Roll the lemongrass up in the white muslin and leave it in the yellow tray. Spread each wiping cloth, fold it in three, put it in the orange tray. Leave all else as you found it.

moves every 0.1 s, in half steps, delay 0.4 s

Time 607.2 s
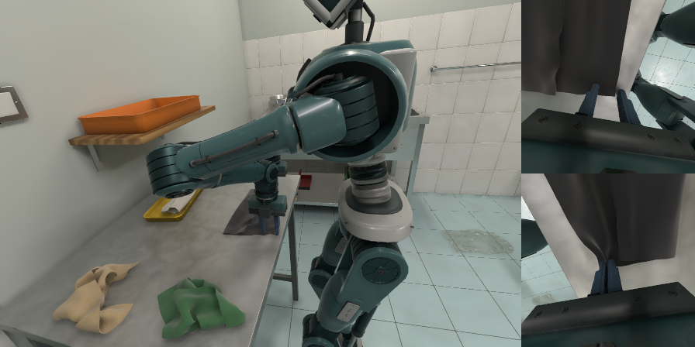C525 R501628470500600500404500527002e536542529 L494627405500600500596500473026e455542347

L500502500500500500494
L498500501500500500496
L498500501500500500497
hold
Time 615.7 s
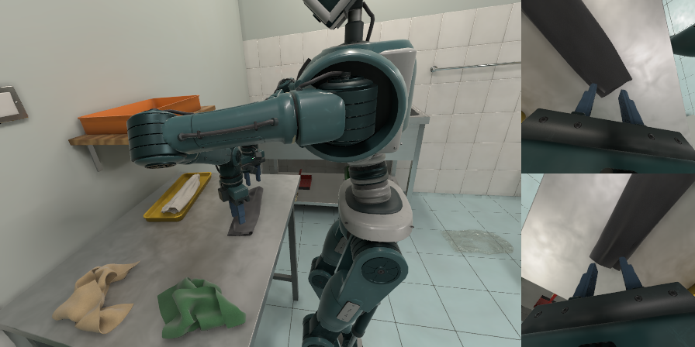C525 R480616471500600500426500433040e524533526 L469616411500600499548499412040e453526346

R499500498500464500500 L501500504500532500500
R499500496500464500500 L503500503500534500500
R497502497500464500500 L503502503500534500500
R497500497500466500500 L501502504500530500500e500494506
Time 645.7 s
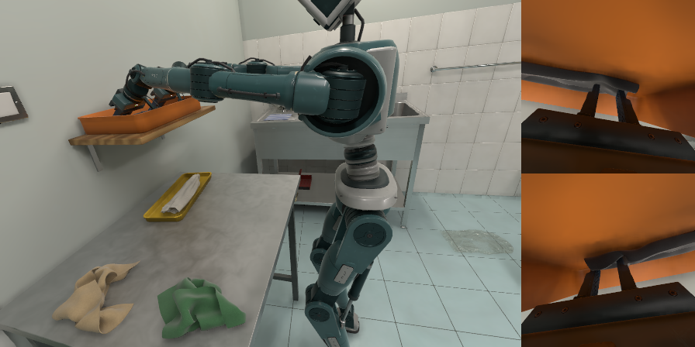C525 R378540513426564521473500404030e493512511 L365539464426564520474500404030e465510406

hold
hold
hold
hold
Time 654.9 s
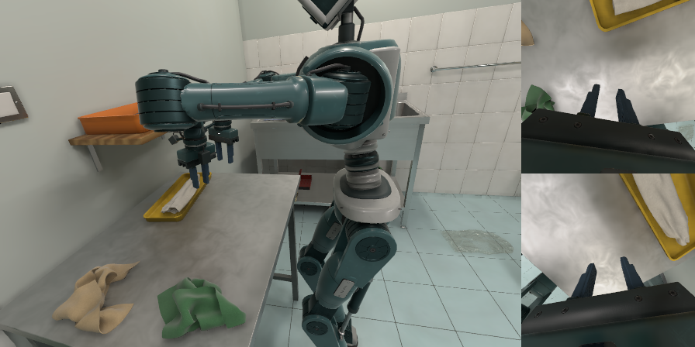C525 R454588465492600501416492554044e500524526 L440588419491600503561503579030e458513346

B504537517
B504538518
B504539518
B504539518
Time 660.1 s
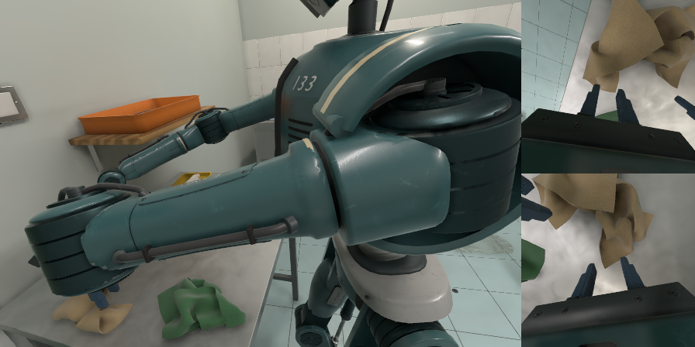C525 R393616378494599484407500536044e458542425 L400615344500600500506500600030e454536296

R504532501 L501534497
R500530500 L500532500
R500528500 L500528500
R500518500 L500518500
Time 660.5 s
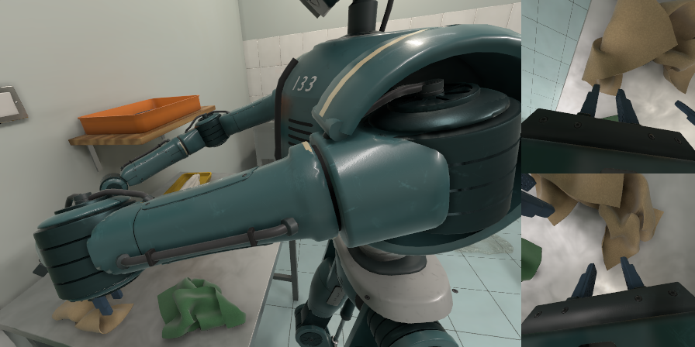C525 R395622377496599486406500533044e459544423 L402622343500600500502500600030e454539297

hold
hold
L500500500
hold
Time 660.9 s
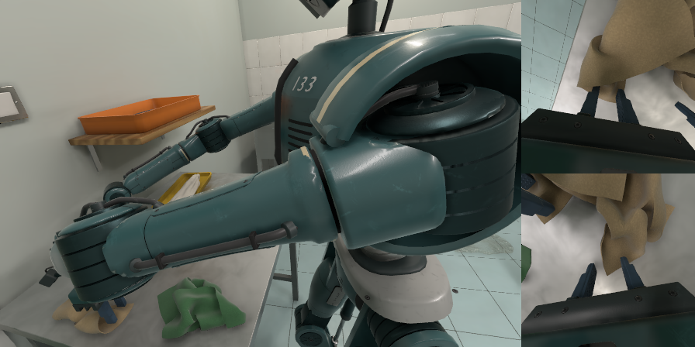C525 R395627377496599487406500533044e459547420 L402627343500600500502500600030e456543299

L500502500
L500504500
L500504500
hold
L500506500
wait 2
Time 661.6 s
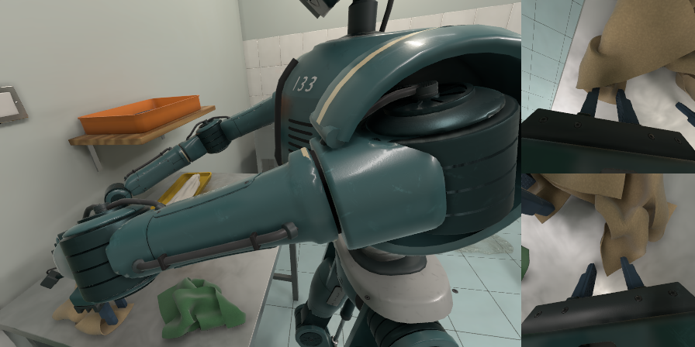C525 R395627377495599487406500533044e459547420 L402628343500600500502500600030e456543299

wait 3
L499506498500498500492
L501506496
L502506493500500500492
L501506491500500500492
L501506491500500500492
L501506491499500498494
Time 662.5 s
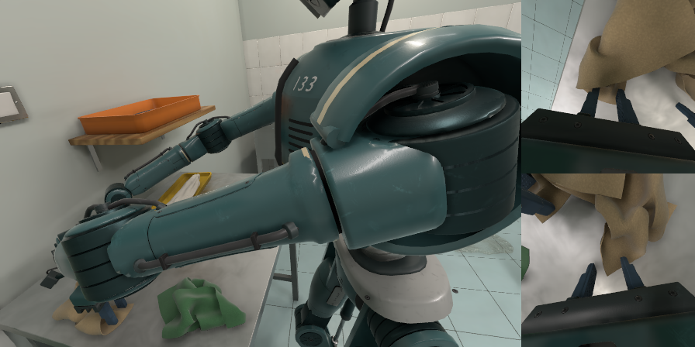C525 R395627377495599487406500533044e459547420 L401628342500600500501500600023e456543299

L501506491499500498496
L502504493500500500497
L500506494
hold
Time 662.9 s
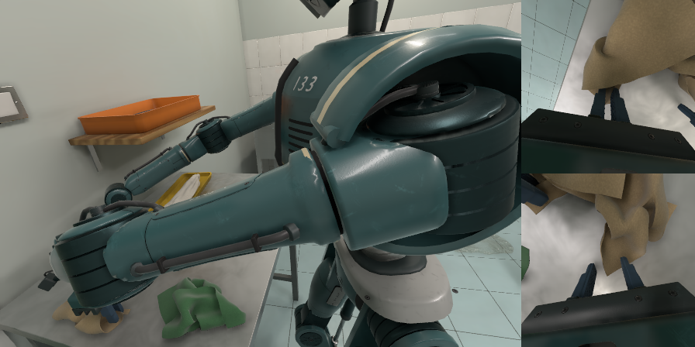C525 R395627377495599487406500533044e459547420 L401628341500600500501500600007e455543297

L501506497499500498497
hold
hold
hold
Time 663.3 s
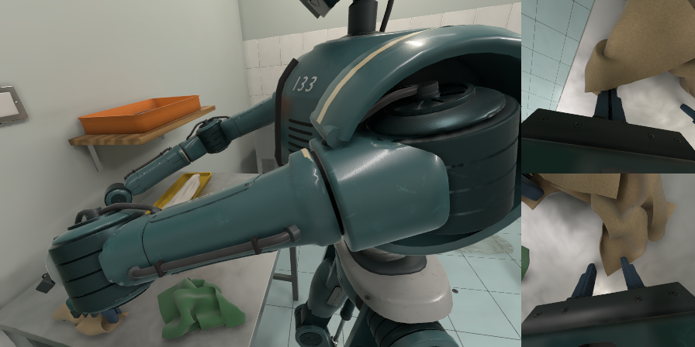C525 R395627377495599487406500533044e459547420 L401628340500600500501500600003e455543296

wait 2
R496502501500500500492
R492502503
R492502501500500500492
R492502501500500500492
R492502503500500500492
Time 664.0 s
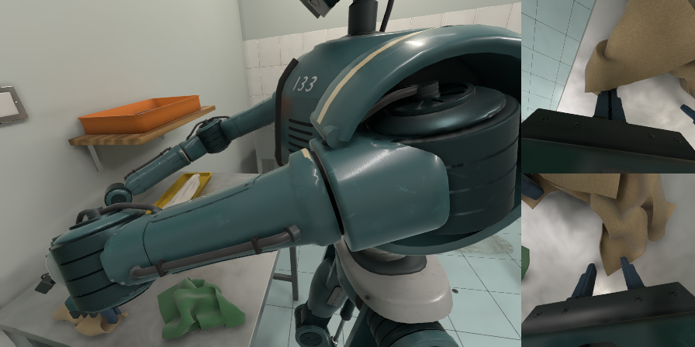C525 R395627377495599487406500533044e459547420 L401628340500600500501500600002e455543297

R492500503500500500492
R492500503500500500492
R491500503500500500492
R491500503500500500493
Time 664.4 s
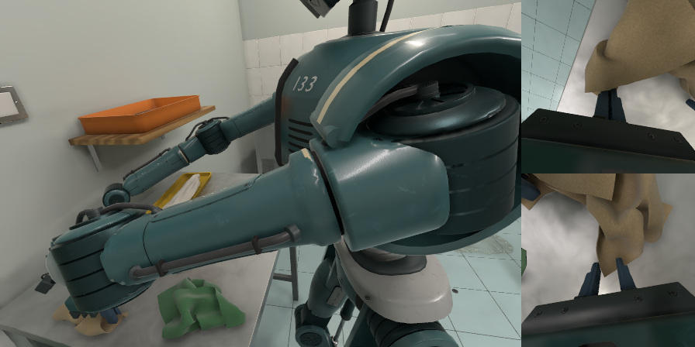C525 R394628378495599487406500533025e459548418 L401628340500600500501500600002e455543297

R492500503500500500495
hold
R498502501500500500497
hold
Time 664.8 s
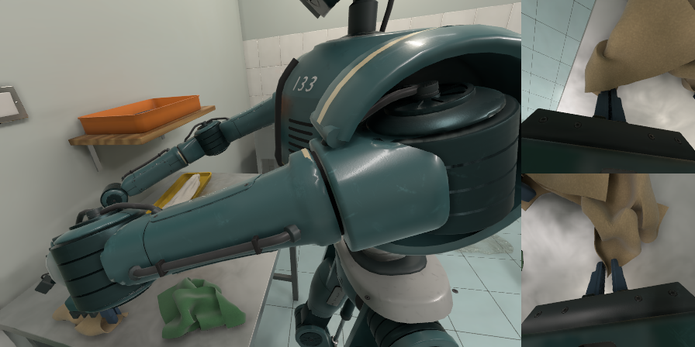C525 R392628379496599487406500533009e459548416 L401628340500600500501500600002e455543297

hold
hold
R502492499502496499500 L503500497500506500500
R504482501502494499500 L503494497501510502500
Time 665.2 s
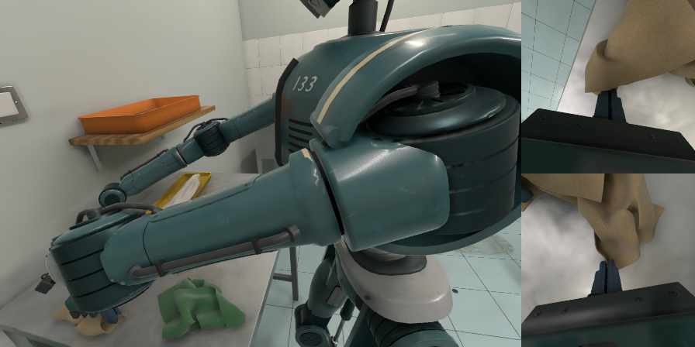C525 R391628379496599486406500533002e458548415 L401628340500600500501500600002e455543297

R506474500502492499500 L504486499501514502500
R509474501502490499500 L504480501501516502500
R509470501502488499500 L504478499503518501500
R509468501502488499500e497476522 L503476497503518503500
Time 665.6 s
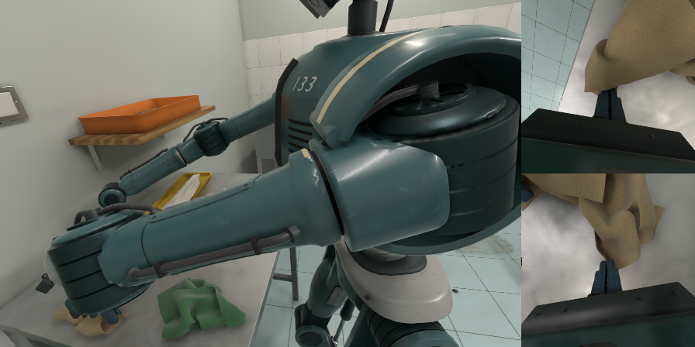C525 R392626379496599487405500531002e458547416 L402627339500600500505500600002e455542295

R511464501502486499500 L504474499503520503500
R511462502504486501500 L506472498503522503500
R513458502504486501500 L506468498503524503500
R513456502503488501500 L506468498503526503500
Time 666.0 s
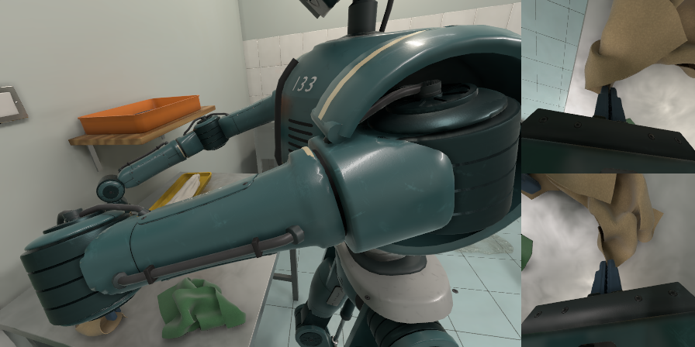C525 R393620379497599488403500524002e458543421 L402623339498600502517498598002e454539290

R515452501501488502500 L506466498503528503500
R516450503499490504500 L506464498503528503500e500472475
R516450503500494506500 L506462500501530504500
R515450506500496506500 L506460500499530504500
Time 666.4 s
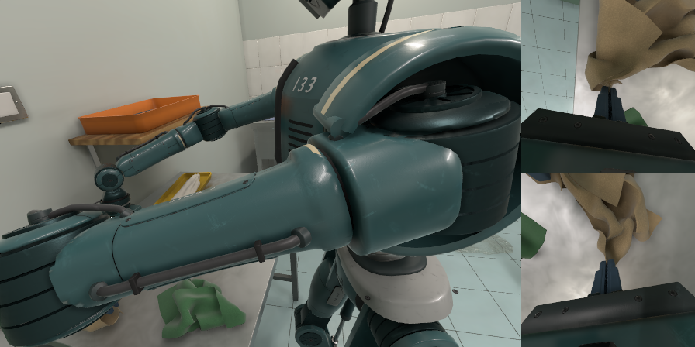C525 R396611379497600491401499514002e458538426 L404616339496600505534497594002e454535284

R514452504500496506500 L506460500498528507500
R514452504500494506500e507470527 L506460498498528507500
R516450505500494506500 L504460499498530507500
R516450505500496506500 L504460501498528505500
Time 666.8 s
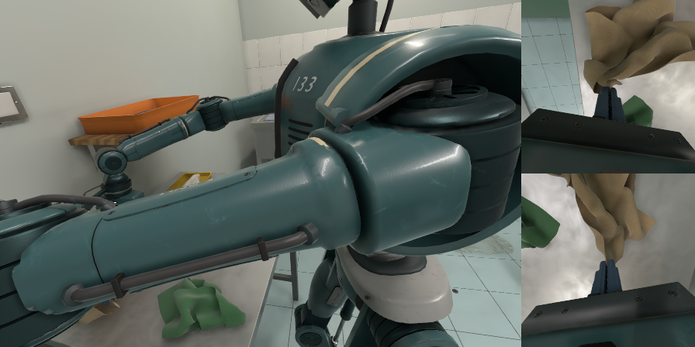C525 R399600380493599491401494509002e459533434 L405608339494600507554497584002e454529279

R516452503498496507500 L504460501496528506500
R514452504498494507500 L506460500496528508500
R514452504500494506500 L506460500498528507500
R516450503500496506500 L506460500498530507500e504474486
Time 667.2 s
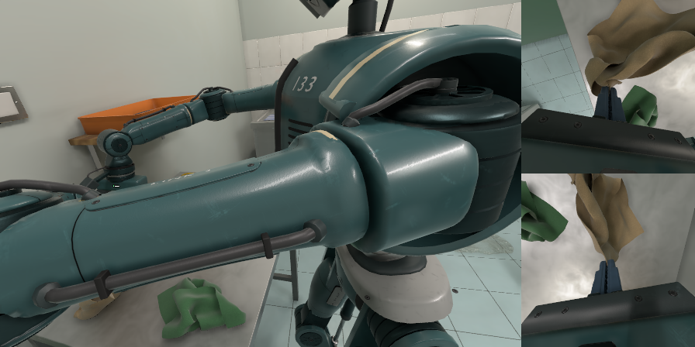C525 R402590381489599490401489505002e461527441 L406599338490599507570502571002e454524276

R515450501500498506500 L504460501496530508500e503472490
R515452501501498508500 L504460501496528506500e505472490
R515450499501500508500 L504458501498528505500
R516450497501500508500 L506460498498528507500
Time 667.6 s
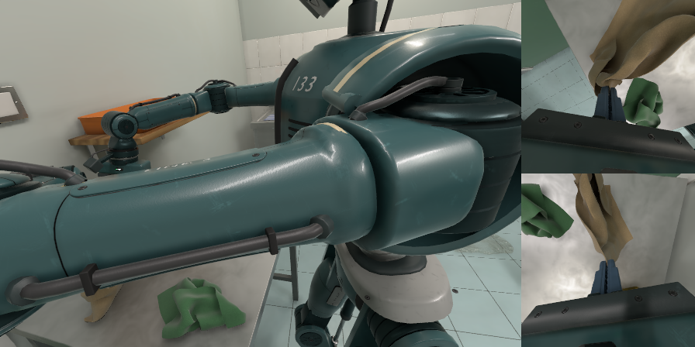C525 R405579382484598489401484502002e464522446 L407591338486599508584507554002e455519273

R515448495501500508500e507472508 L506454498496528508500
R516450497501500508500e510470511 L508448497497526510500
R516452499501500508500 L512438498496524512500
R514452497501500508500 L513432495496520512500
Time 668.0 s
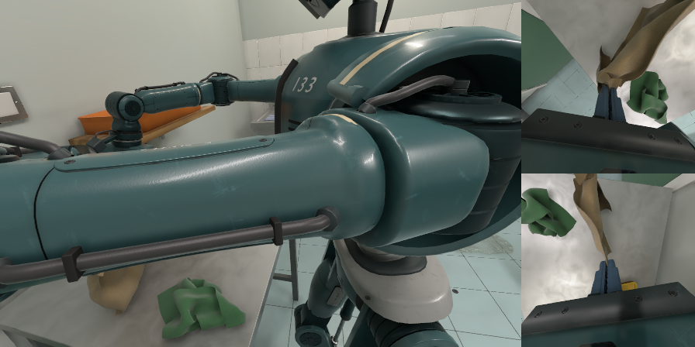C525 R409568382478597489403478501002e466518449 L408582338483598509593513535002e456514270

R514450497501500508500 L514426493496520512500
R516450497501500508500 L514426493496520514500
R517454494501500508500 L514428493496518514500e519458481
R519458494501500508500 L515432495496516512500
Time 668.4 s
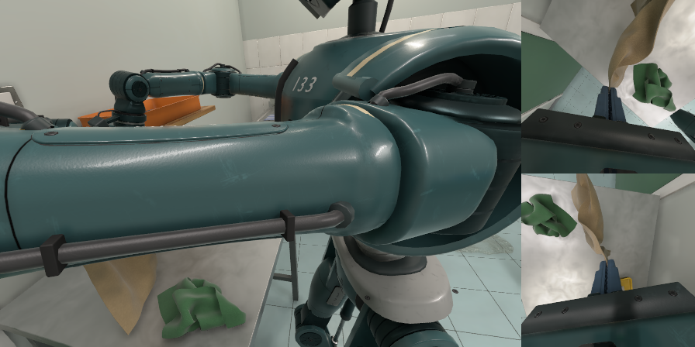C525 R412558381472595489404472502002e468512451 L410569338477597509596521518002e458507266

R521464493501500508500 L516438492496514512500
R520470491 L518448492497510510500
R520474491501500504500 L522456490499506509500
R520476491501500504500 L524462490500504506500
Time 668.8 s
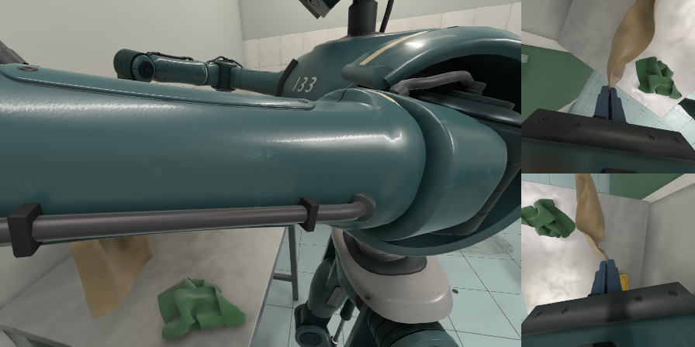C525 R415548380466593490406466501002e469508452 L413554336469594510595531504002e462499262

R518478492499500504500 L524470490500502506500
R514482493499500504500 L522472490
R511486494 L518478492499500504500
R509488495501500502500 L513482494
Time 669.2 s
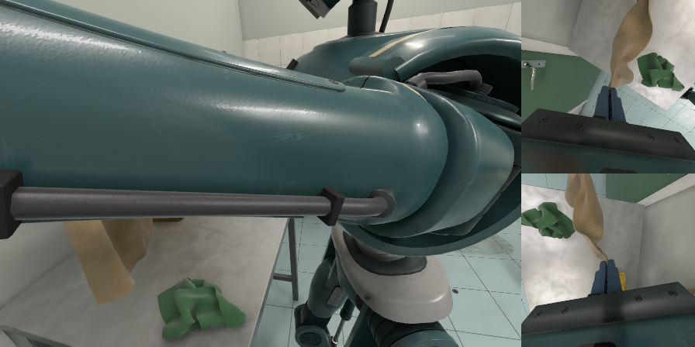C525 R420542379462592490407462501002e470505452 L418544334463592511593537498002e466495258

L507490496501500502500
R502498499
L500500500
hold
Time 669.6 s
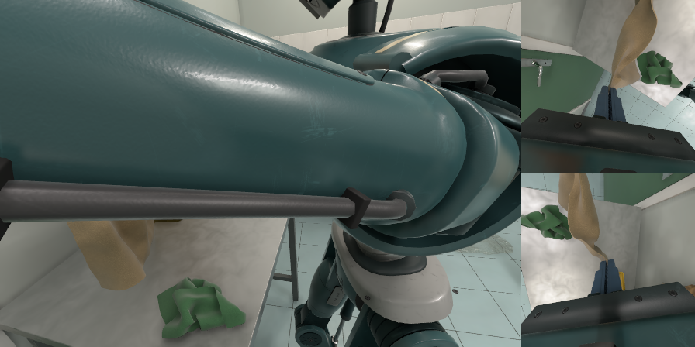C525 R422538377460591490408460501002e470504452 L422539332460591511591541498002e468492255

hold
hold
hold
hold
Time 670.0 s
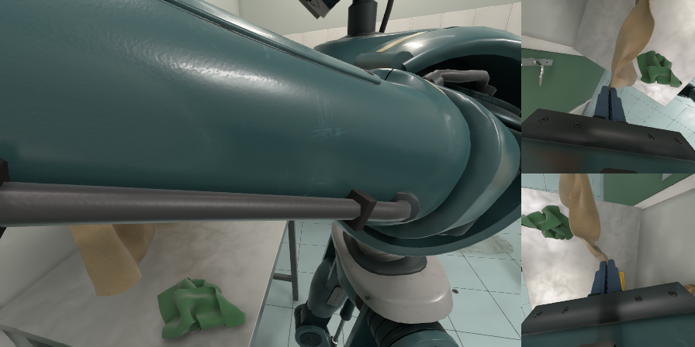C525 R423538377460591490408460501002e470503452 L422538332460591511591541498002e468492255

hold
hold
hold
hold
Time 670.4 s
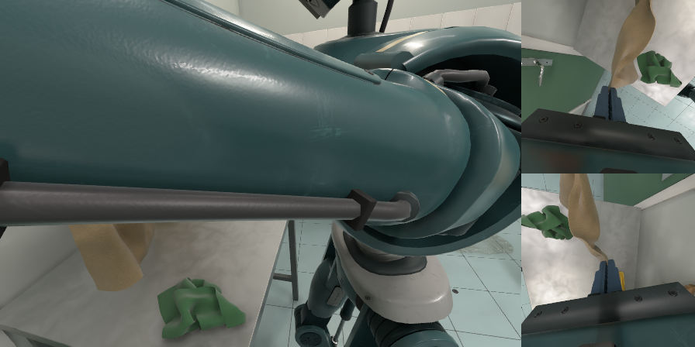C525 R423538377460591490408460501002e470503452 L422538332460591511591541498002e468492255

hold
hold
hold
hold
